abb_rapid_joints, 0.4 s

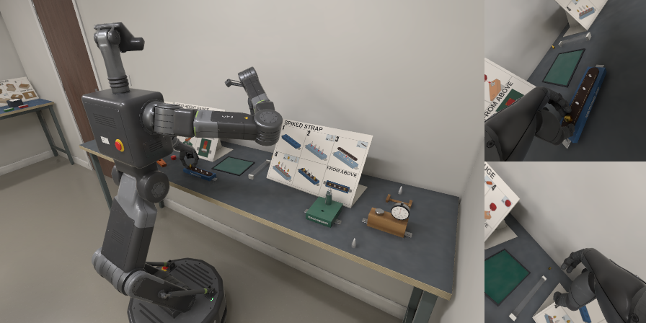R joints 73 58 -54 112 68 -82 33, 482 -249 301, 1 0 -100, 97 26 1, 47, tips 15 16 125, 24 78 125, 7 78 125, -10 41 66, -22 40 59. L joints 34 42 -74 132 18 -72 49, 298 62 40, -1 0 -100, -82 57 1, 22, tips 15 -28 124, 24 -65 125, 6 -66 125, -10 -40 66, -22 -39 59. Torso joints 390. Base. Camera -546 -960 699, 70 55 -45, 59 -80 -7
T_ROB_R: MoveAbsJ [73.0,58.4,-54.1,112.1,68.5,-81.6,33.0], vmax, fine, tool0;
T_ROB_R: g_MoveTo 47.0;
T_ROB_R: Set_thumb [14.9,15.9,124.6];
T_ROB_R: Set_index [23.7,77.6,125.4];
T_ROB_R: Set_middle [6.6,78.0,125.0];
T_ROB_R: Set_ring [-9.9,40.7,66.2];
T_ROB_R: Set_little [-21.6,39.5,59.1];
T_ROB_L: MoveAbsJ [34.3,42.3,-74.0,131.7,17.9,-71.5,48.8], vmax, fine, tool0;
T_ROB_L: g_MoveTo 22.5;
T_ROB_L: Set_thumb [15.4,-28.0,124.0];
T_ROB_L: Set_index [23.8,-65.2,125.3];
T_ROB_L: Set_middle [6.5,-65.7,125.5];
T_ROB_L: Set_ring [-10.0,-39.9,65.8];
T_ROB_L: Set_little [-21.6,-39.2,59.0];
Set_torso [389.9];
Set_base [0.0,0.0,0.0];

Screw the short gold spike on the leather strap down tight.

T_ROB_R: MoveAbsJ [73.1,58.4,-54.1,112.1,68.5,-81.7,33.0], vmax, fine, tool0;
T_ROB_R: g_MoveTo 47.3;
T_ROB_R: Set_thumb [15.0,15.7,124.5];
T_ROB_R: Set_index [23.7,78.1,125.4];
T_ROB_R: Set_ring [-9.9,40.7,66.4];
T_ROB_R: Set_little [-21.4,39.5,59.1];
T_ROB_L: MoveAbsJ [24.1,24.1,-69.8,129.0,-6.1,-108.5,79.5], vmax, fine, tool0;
T_ROB_L: g_MoveTo 22.2;
T_ROB_L: Set_thumb [15.3,-28.1,124.0];
T_ROB_L: Set_index [23.8,-64.5,125.3];
T_ROB_L: Set_middle [6.4,-65.6,125.5];
T_ROB_L: Set_ring [-10.0,-39.9,65.4];
T_ROB_L: Set_little [-21.4,-39.2,59.1];
